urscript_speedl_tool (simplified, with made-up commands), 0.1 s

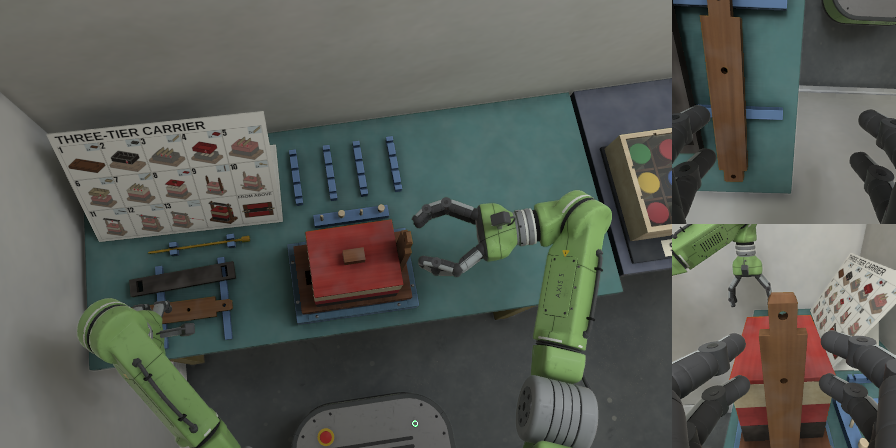R 142 984 239, -98 20 -9, -10 -2 100, 54, tips 18 -35 146, 18 35 146, -18 36 146, -18 -36 146. L -332 1121 79, -2 100 0, 16 0 -99, 109, tips 18 62 147, 18 -62 147, -18 -62 147, -18 62 147. Base. Camera 1235, -1 96 26, 100 1 0

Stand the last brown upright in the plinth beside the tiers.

right: speedl(in_tool([-0.059, 0.030, -0.061, 0.41, -0.71, -1.20]), a=5)
right: rq_move(179)
right: set_thumb([0.000, 0.051, 0.000])
right: set_index([0.000, -0.047, 0.000])
right: set_middle([0.000, -0.052, 0.000])
right: set_ring([0.000, 0.052, 0.000])
left: speedl(in_tool([0.102, -0.080, 0.035, 0.01, -0.15, 0.03]), a=5)
left: rq_move(65)
left: set_thumb([0.000, -0.013, 0.000])
left: set_index([0.000, 0.033, -0.001])
left: set_middle([0.000, 0.033, -0.001])
left: set_ring([0.000, -0.036, -0.001])
set_base([0.000, 0.000, 0.00])
